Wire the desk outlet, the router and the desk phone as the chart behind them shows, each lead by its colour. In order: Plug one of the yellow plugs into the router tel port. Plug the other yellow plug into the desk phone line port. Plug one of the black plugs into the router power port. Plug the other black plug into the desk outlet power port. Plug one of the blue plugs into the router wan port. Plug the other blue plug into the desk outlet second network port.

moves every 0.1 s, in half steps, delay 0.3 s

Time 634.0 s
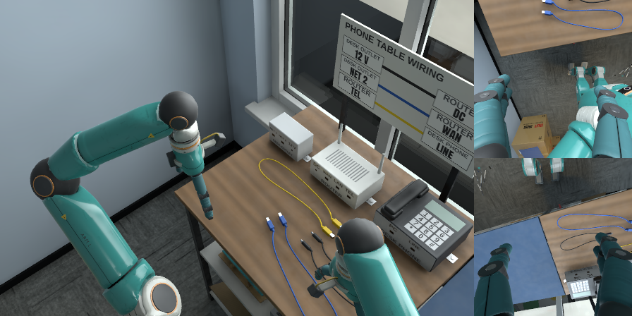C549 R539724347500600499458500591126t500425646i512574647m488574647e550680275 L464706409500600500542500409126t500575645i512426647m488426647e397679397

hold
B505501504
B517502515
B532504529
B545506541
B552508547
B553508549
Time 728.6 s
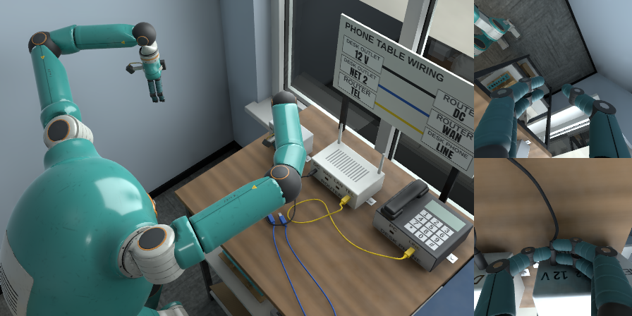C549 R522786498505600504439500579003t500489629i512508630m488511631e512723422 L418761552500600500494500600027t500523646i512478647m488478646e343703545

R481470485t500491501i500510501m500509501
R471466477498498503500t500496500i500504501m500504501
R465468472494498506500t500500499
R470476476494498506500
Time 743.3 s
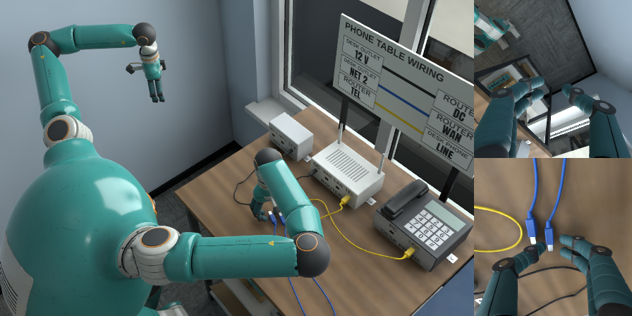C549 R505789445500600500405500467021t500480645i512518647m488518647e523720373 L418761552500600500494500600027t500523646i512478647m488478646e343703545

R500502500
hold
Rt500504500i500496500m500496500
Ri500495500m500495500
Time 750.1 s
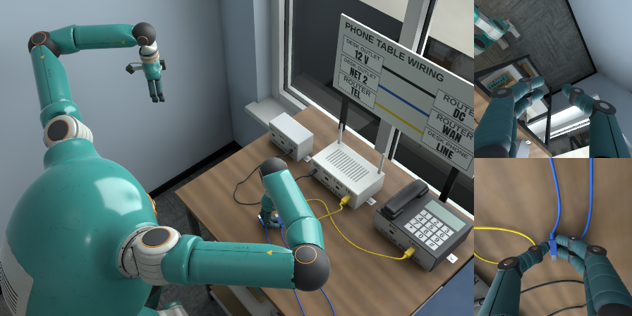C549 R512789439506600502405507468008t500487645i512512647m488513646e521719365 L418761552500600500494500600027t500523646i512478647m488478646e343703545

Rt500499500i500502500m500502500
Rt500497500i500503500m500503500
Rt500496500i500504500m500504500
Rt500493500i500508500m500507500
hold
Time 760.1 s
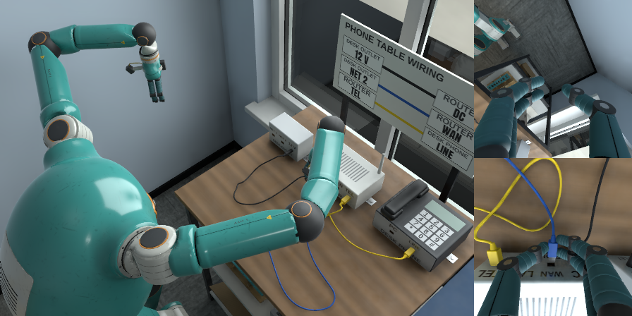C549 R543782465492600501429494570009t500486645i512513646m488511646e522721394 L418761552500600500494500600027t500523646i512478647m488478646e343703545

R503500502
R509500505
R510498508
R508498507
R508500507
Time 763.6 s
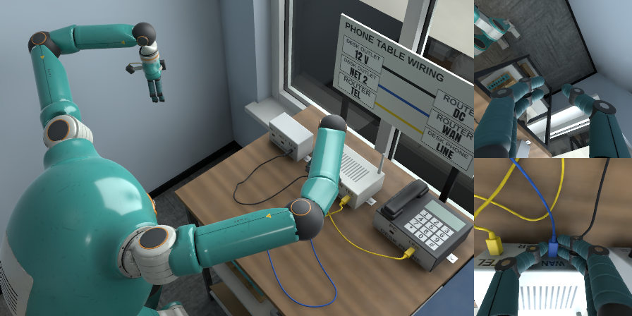C549 R546780467496600504428494569016t500483645i512516647m488515646e522720394 L418761552500600500494500600027t500523646i512478647m488478646e343703545

R452476466501458510500t500499501
R448486462501450510500
R444498462500448512500e501494462
R442506461500448512500
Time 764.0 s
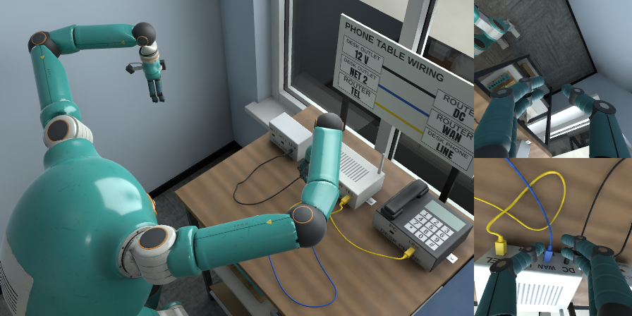C549 R538774461490599504414490550026t500478645i512521647m488521647e522718387 L418761552500600500494500600027t500523646i512478647m488478646e343703545

R441510462500448512500
R441510462500448512500
R441512462500448512500
R441516462500448512500
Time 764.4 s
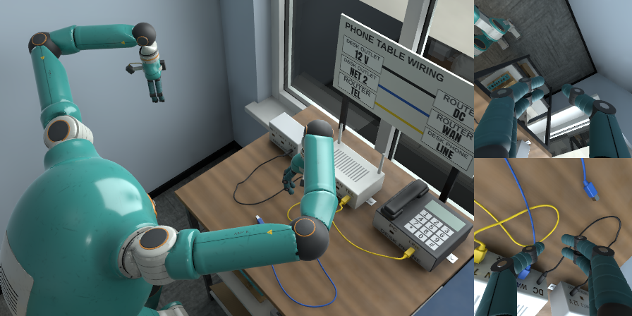C549 R523775451481598498402481509026t500478646i512521647m488521647e523718379 L418761552500600500494500600027t500523646i512478647m488478646e343703545

R443520466500450512500
R447526468500452512500e500506488
R457528471500460509500
R464530478501470507500
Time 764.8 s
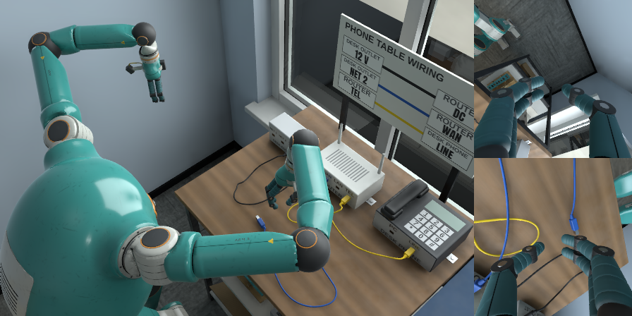C549 R512778444475597491407474475026t500478646i512521647m488521647e523720375 L418761552500600500494500600027t500523646i512478647m488478646e343703545

R474526485500482504500
R485514489499490502500
R492506493
hold
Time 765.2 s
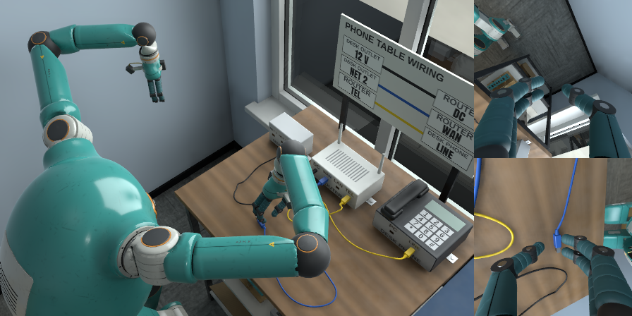C549 R503784439473595485417469454026t500478646i512521647m488521647e523722373 L418761552500600500494500600027t500523646i512478647m488478646e343703545

hold
hold
R501502503t500506500i500495500m500495500
R501504503
R500504500t500506500i500495500m500495500
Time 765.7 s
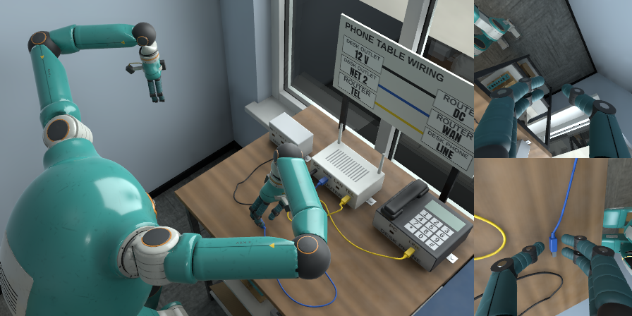C549 R502784438473595484417469453026t500478646i512521647m488521647e523723373 L418761552500600500494500600027t500523646i512478647m488478646e343702545

R500504500t500502500i500499500m500499500
R500506500500502500500t500508497i500494498m500494498
R499506502t500501500i500498500m500498500
R499506502t500506498i500495499m500496499
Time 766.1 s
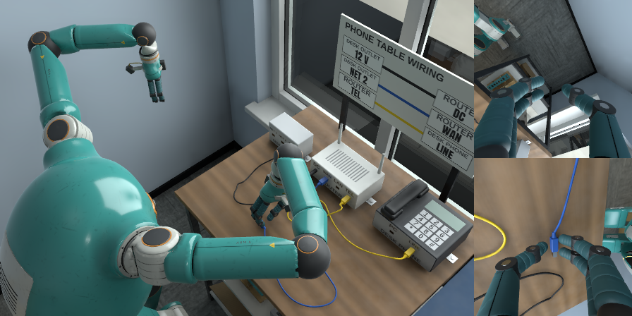C549 R503785438473595484417469453015t500484646i512516647m488516647e523723373 L418761552500600500494500600027t500523646i512478647m488478646e343702545

R499506502t500497501i500500501m500500501
R500506500
R499506502
R499506502502502501500i500501500
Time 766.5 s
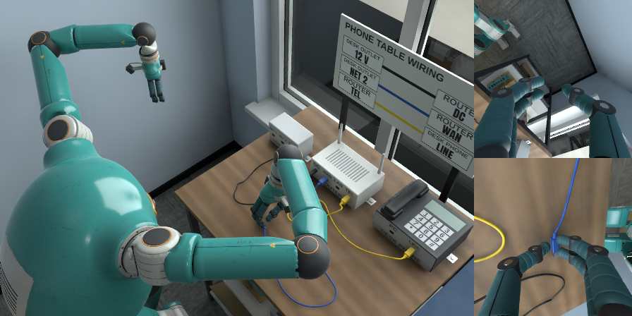C549 R502787438473595485417469454007t500488644i512513646m488513646e523724374 L418761552500600500494500600027t500523646i512478647m488478646e343702545

R496506503
R496506503500500500500
R500500500
hold
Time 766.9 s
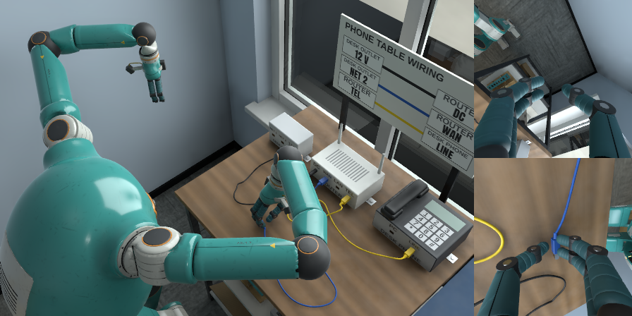C549 R502788439472595485417469454012t500485645i512514646m488514647e523724373 L418761552500600500494500600027t500523646i512478647m488478646e343702545

R503500499
hold
hold
hold
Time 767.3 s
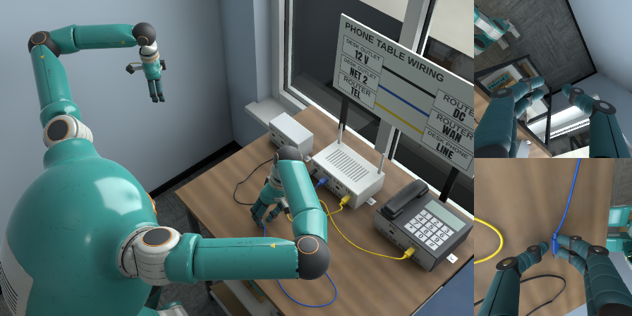C549 R502788439472595485417469454012t500485645i512514646m488514647e523724374 L418761552500600500494500600027t500523646i512478647m488478646e343703545

R500504500
R498508499
R495510497502500497500
R490510494503500495500
R486510492506500490500
R486510492509500484500
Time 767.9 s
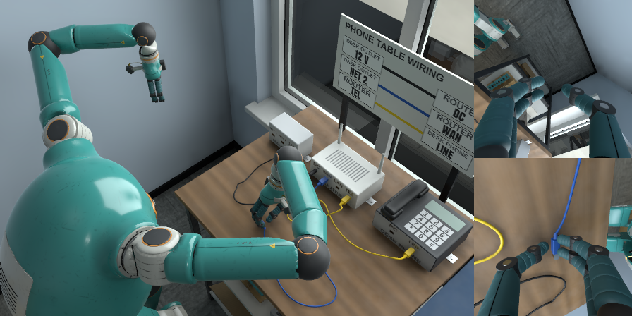C549 R502788439473595486417470454012t500485645i512515646m488514647e523724373 L418761552500600500494500600027t500523646i512478647m488478646e343702545

R486506492512500479500i500498500
R489506491514500476500
R490504492514500476500i500498500
R491504495513500477500
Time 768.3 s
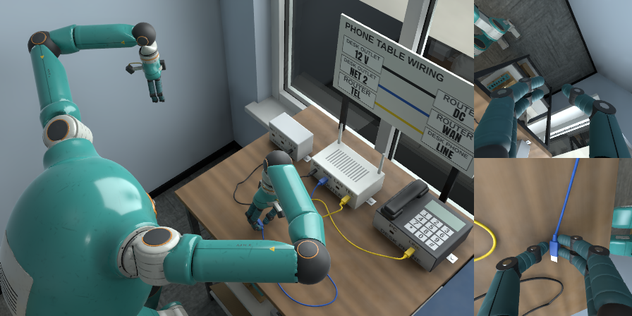C549 R499789437484598491414482452013t500485645i512515647m488515647e523723370 L418761552500600500494500600027t500523646i512478647m488478646e343703545

R495502497509500484500
Ri500501500
Ri500501500
hold
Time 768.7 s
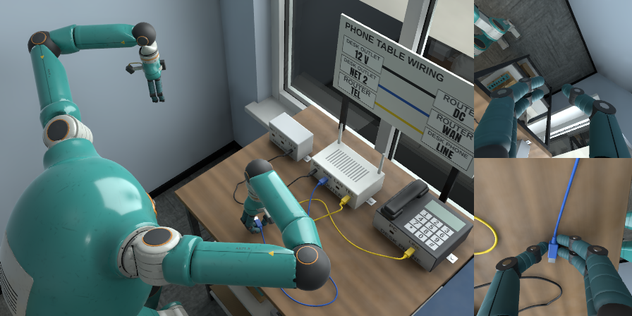C549 R498790436500600500413500451012t500484645i512514647m488514647e522722366 L418761552500600500494500600027t500523646i512478647m488478646e343703545

hold
Rt500499500i500501500m500501500
hold
R499500502
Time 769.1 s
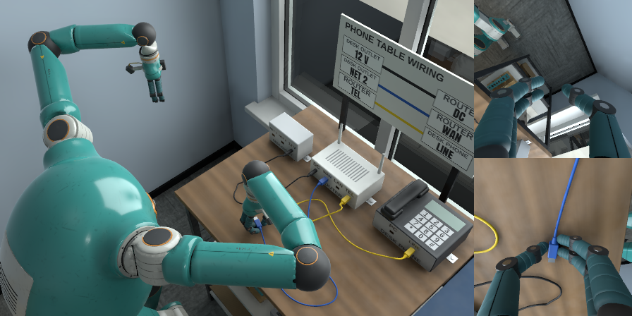C549 R498790436500600500413500451013t500485645i512515647m488514647e522722366 L418761552500600500494500600027t500523646i512478647m488478646e343702545

R497500505m500501500
R496498507
R497498505
hold
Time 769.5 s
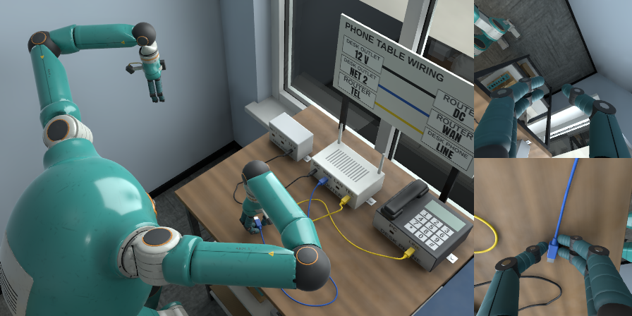C549 R497790437500600500413500451015t500484646i512515647m488515647e522722367 L418761552500600500494500600027t500523646i512478647m488478646e343702545

hold
hold
Rt500505500i500494500m500494500
hold
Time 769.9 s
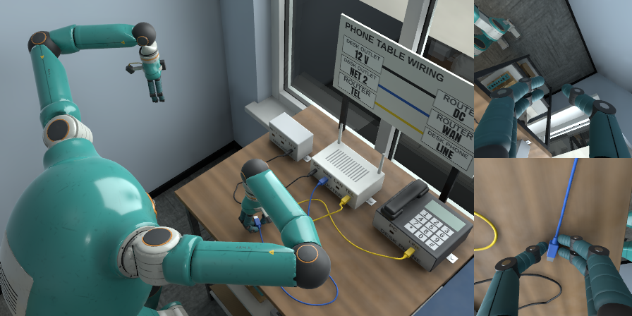C549 R497790437500600500413500451015t500484646i512515647m488516647e522722368 L418761552500600500494500600027t500523646i512478647m488478646e343702545

Rt500505500
Rt500505498i500496498m500496498
Rt500513494i500489495m500490495
Rt500521489i500483492m500484492
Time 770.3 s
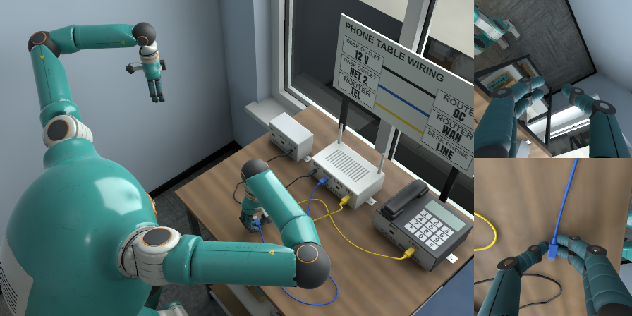C549 R497790437500600500413500451010t500485646i512513648m488513648e522722368 L418761552500600500494500600027t500523646i512478647m488478646e343702545

R499498502500502500500t500524487i500480491m500481491
R499490502500504500500
R501476510500510500500
R503462520500520500500
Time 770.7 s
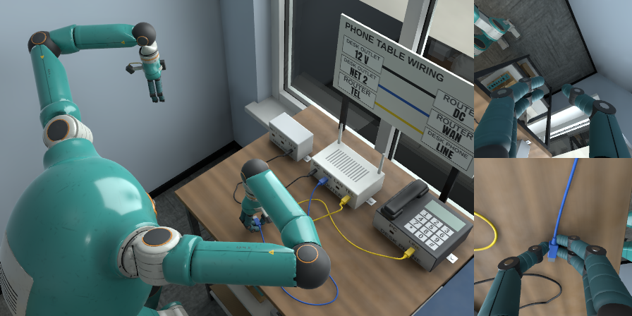C549 R497790437500600500412500452007t500487645i512512647m488512647e522722368 L418761552500600500494500600027t500523646i512478647m488478646e343702545

R501450535499530502500
R503440552499542502500e502472549
R503440568500550500500
R504450580500556500500
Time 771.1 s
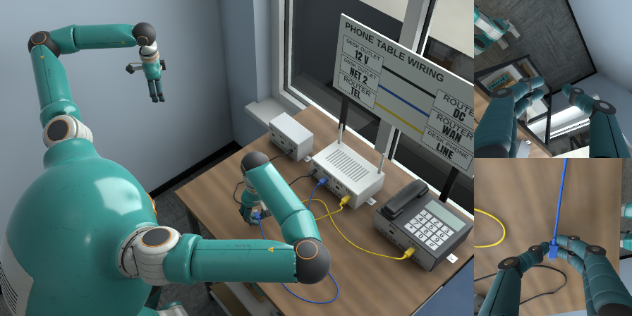C549 R497782442500600500406500465007t500487645i512512647m488512647e522720372 L418761552500600500494500600027t500523646i512478647m488478646e343702545

R504464587499556502500
R506476592500556500500
R507486598500556500500
R505494601500556500500
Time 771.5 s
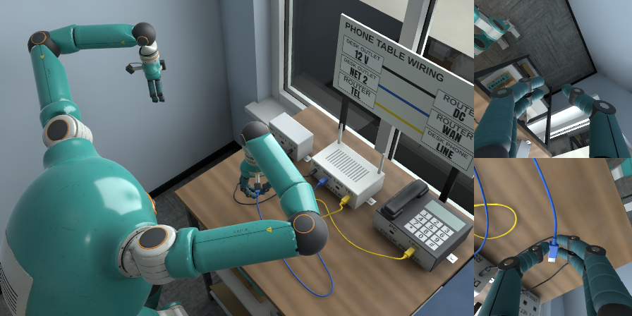C549 R498771458499600500400499504007t500488645i512512647m488512647e522715388 L418761552500600500494500600027t500523646i512478647m488478646e343702545

R506504600500556500500e473498590
R508512596501556498500e468500585
R513520587501554498500e468506574
R522532576503548499500
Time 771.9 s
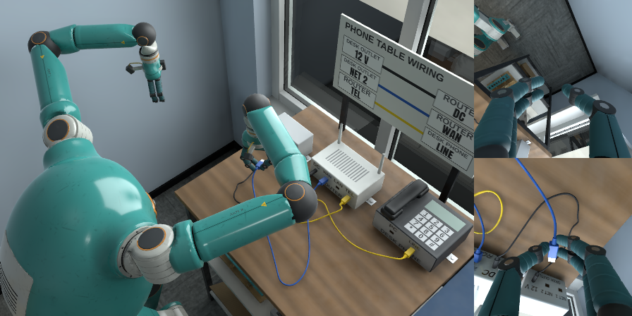C549 R500770483499600499413500550007t500488645i512512647m488512647e517715408 L418761552500600500494500600027t500523646i512478647m488478646e343702545

R529540560503538499500
R531544543500526500500
R528540527500516500500
R521528516
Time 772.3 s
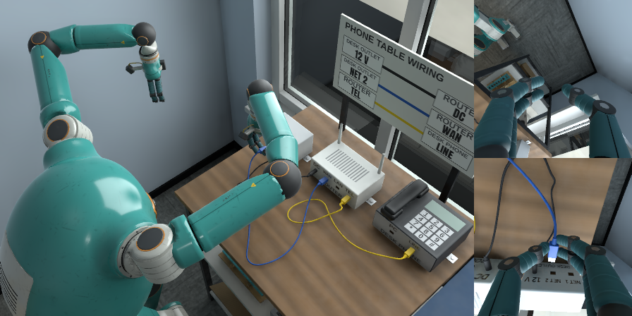C549 R504776497499600499433500574007t500488645i512512647m488512647e511718423 L418761552500600500494500600027t500523646i512478647m488478646e343703545

R511514509
R505506503501500498500
hold
hold
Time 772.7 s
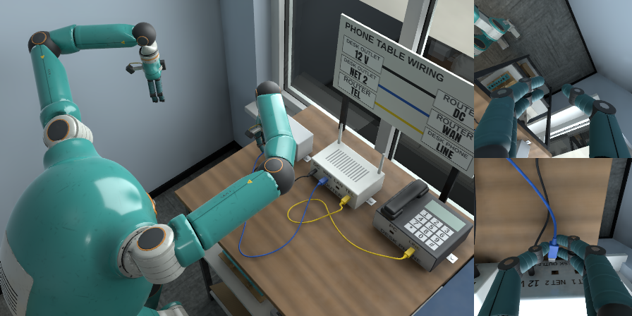C549 R508782501499600499438500578007t500488645i512512647m488512647e508722427 L418761552500600500494500600027t500523646i512478647m488478646e343703545

hold
R503500502501496503500
R507500504501490507500
R513500510498482512500
R516498511497476514500
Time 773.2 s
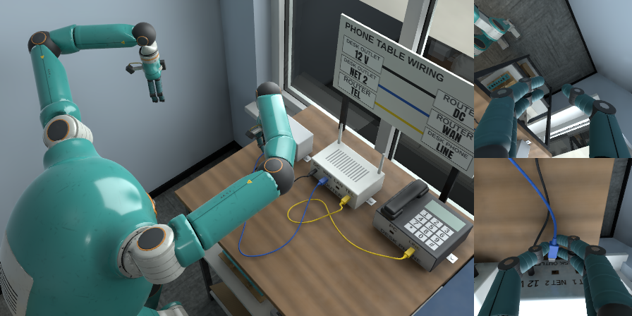C549 R509782501499600500437500578007t500488645i512512647m488512647e509722427 L418761552500600500494500600027t500523646i512478647m488478646e343703545

R515498511498480512500
R510498508500486509500
R504500505
R502500501
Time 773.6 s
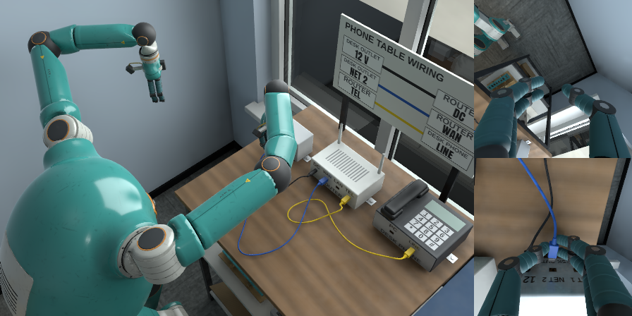C549 R512782503490599497427494568007t500488645i512512647m488512647e505724431 L418761552500600500494500600027t500523646i512478647m488478646e343703545

R500500500500500500500
hold
R502500501
R505500503
R507500504
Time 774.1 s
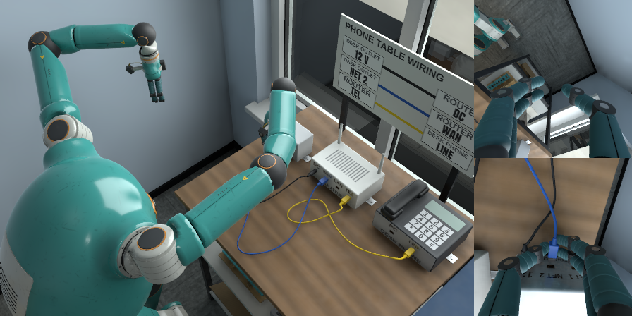C549 R512782504488599497425493566007t500488645i512512647m488512647e504725432 L418761552500600500494500600027t500523646i512478647m488478646e343703545

R508500507
R508500507
R508500507
R510500508
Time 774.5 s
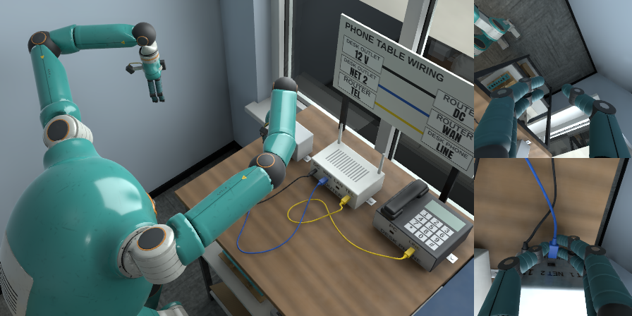C549 R514782505487599497425493566007t500488645i512512647m488512647e503725434 L418761552500600500494500600027t500523646i512478647m488478646e343703545

hold
hold
hold
R504502500501500498500
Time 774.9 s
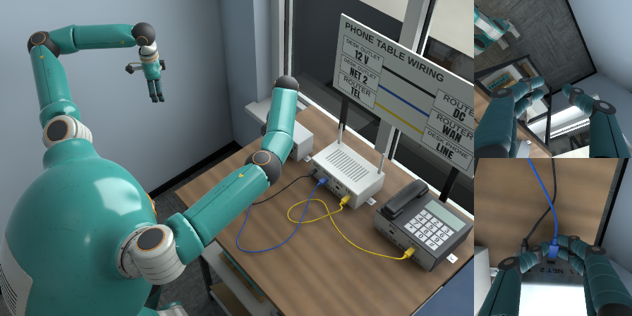C549 R514782505487599496425493566007t500488645i512512647m488512647e501725436 L418761552500600500494500600027t500523646i512478647m488478646e343703545

R499502497500500500500
R494502494500498500500
R490500492500498500500
hold
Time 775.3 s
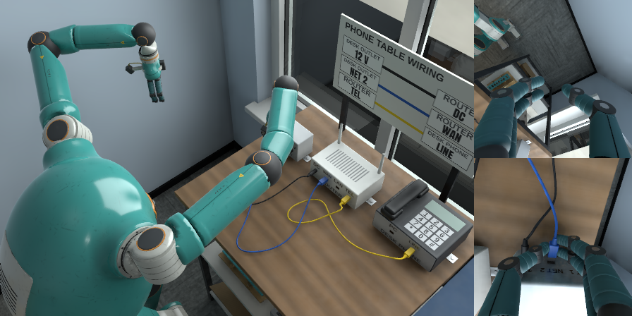C549 R514782505487599496425493566007t500488645i512512647m488512647e502725435 L418761552500600500494500600027t500523646i512478647m488478646e343703545

hold
R500500500
hold
hold
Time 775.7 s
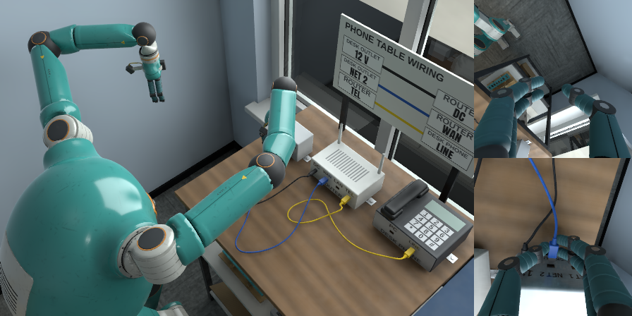C549 R513782504487599496424493565007t500488645i512512647m488512647e504725434 L418761552500600500494500600027t500523646i512478647m488478646e343703545

R503500502
R504500505
hold
R501500503
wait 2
R500500500
